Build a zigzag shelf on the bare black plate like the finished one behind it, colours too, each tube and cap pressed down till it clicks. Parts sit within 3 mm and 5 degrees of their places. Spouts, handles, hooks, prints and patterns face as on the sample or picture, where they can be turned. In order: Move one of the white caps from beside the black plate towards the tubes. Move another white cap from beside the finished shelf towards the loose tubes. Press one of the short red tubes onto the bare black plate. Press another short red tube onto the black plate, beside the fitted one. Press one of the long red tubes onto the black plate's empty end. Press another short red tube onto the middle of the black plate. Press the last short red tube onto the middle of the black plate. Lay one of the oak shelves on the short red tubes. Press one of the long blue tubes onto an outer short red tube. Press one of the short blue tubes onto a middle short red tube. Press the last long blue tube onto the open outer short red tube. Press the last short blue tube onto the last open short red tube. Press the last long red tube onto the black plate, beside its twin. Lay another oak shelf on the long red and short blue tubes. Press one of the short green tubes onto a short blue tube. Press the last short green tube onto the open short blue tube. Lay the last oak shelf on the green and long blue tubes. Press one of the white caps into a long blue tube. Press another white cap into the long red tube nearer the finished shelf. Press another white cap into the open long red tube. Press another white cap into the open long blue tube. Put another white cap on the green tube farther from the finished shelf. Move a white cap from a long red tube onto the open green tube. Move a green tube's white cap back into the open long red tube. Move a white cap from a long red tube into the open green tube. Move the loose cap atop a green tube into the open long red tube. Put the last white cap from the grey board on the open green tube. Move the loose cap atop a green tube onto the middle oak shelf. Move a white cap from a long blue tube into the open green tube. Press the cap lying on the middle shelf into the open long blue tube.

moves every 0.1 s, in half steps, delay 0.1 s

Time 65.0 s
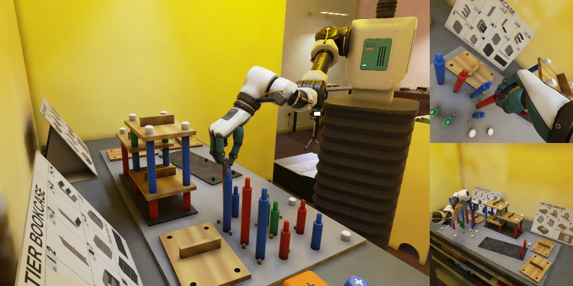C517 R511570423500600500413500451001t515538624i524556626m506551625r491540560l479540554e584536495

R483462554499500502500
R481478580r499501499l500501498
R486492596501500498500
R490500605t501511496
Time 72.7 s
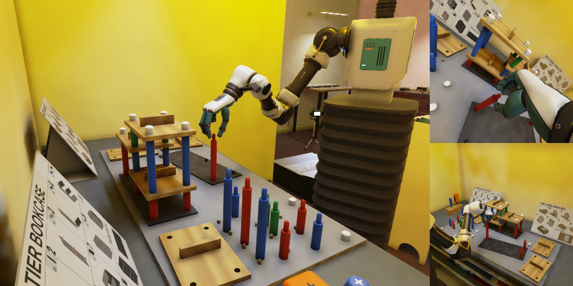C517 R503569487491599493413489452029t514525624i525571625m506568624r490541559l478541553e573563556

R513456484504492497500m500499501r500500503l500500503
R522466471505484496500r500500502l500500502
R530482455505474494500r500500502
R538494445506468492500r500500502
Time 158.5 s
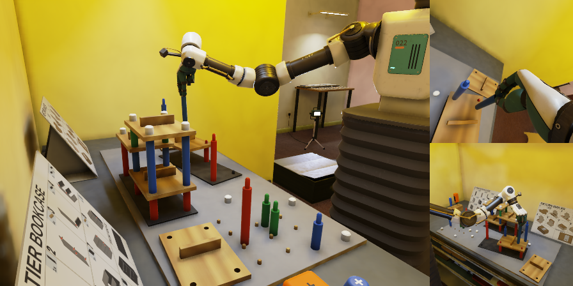C517 R470545558501600506471494596001t516539624i524556626m506554625r490543556l478542551e553528533

R500506530503520506500
R502502517503512504500
R503498508
R504496502502502501500
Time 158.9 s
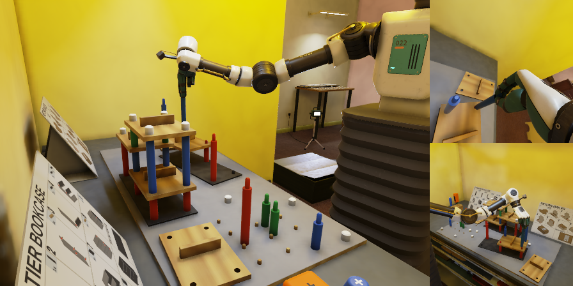C517 R468547564499600508484492598001t516539624i524556626m506554625r490543556l478542551e551525530

hold
hold
hold
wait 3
R505500498499500502500
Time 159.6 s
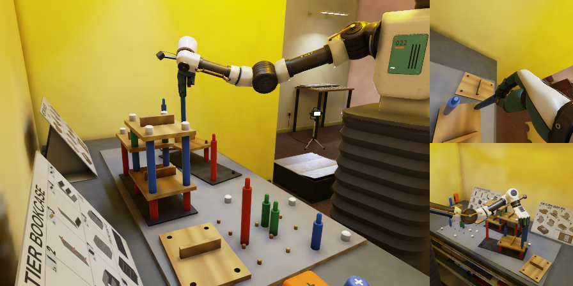C517 R468547564499600509485491598001t516539624i524556626m506554625r490543556l478542551e551525530

R507506499
R506512501
R504512500
R505512498
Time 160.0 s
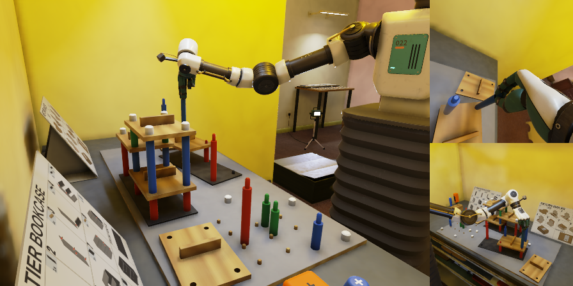C517 R469549564499600508485492598001t516539624i524556626m506554625r490543556l478542551e552526531

R505512498
hold
hold
hold
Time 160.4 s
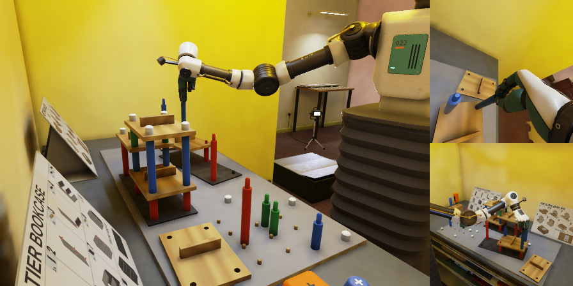C517 R469552564499600508485492598001t516539624i524556626m506554625r490543556l478542551e552528531

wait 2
R504506500
R504518500
R505526498
R504534497
R504534497
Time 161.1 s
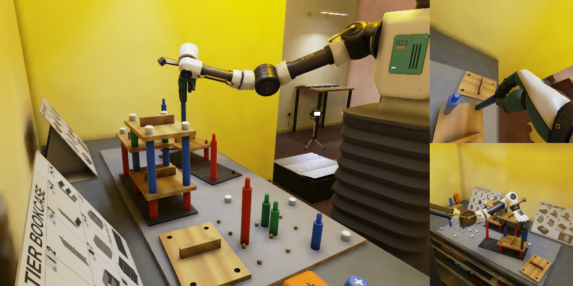C517 R469553564497600509485491598001t516539624i523555625m506554624r490543556l478542551e553528532

R502532496
R501522498
R502512496
R504500497
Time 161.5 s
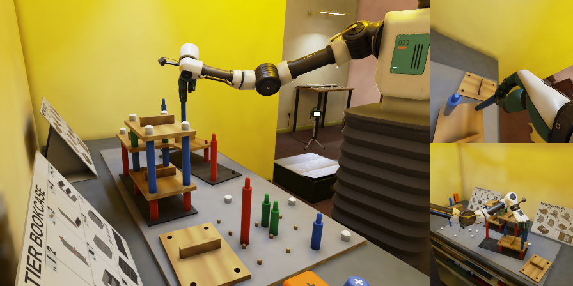C517 R469553564497600509485491598001t516539624i523555625m506554624r490543556l478542551e552528531

R505492496
R505490496498500499500
hold
hold
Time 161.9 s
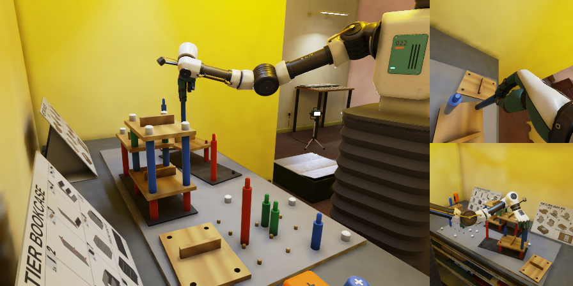C517 R468552564499600508485492598001t516539624i524556626m506554625r490543556l478542551e552527531

hold
R504496500t500511496i499493497m500494497
R504498500t500504499i500498499m500498499
Rt500499500i500501500m500501500
R505494498t500497500i500503500m500503500
R504486500t500495500i500505500m500505500
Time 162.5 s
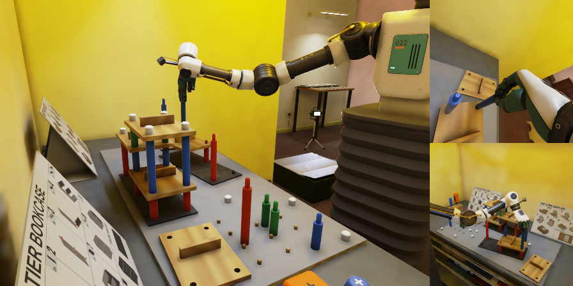C517 R469552564498600508485492599003t516538624i524557626m506555625r490543556l478542551e552528531

R504476500t499486500i500514500m500514500r500499502l500499504
R505462498t499489500i499512499m500513500r500498506l500499503
R505454494500498500500i499507500m500508500r500498506l501498505
R505456482498490499500i500501500r500500502l500500503
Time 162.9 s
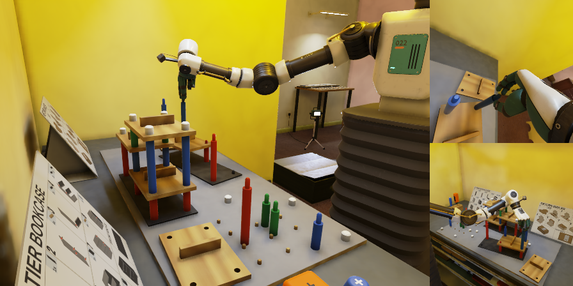C517 R469548564498600508485492598026t516527624i524569625m506568625r490541559l478541553e552526531

R505466469497482496500r500500502l500500503
R505478455497474496500i500499500r500500502l500500503
R506488446497468496500l501500502
R507496440497464494500r500500502
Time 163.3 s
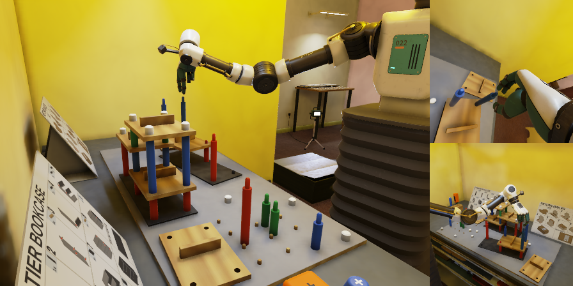C517 R469542558499600506473494596030t515525624i524570625m506570625r490541563l478540557e552526531

R508500437497462494500r500500502l501500501
R509502435497462496500
R512504439497464496500l500499501
R512506439497464496500
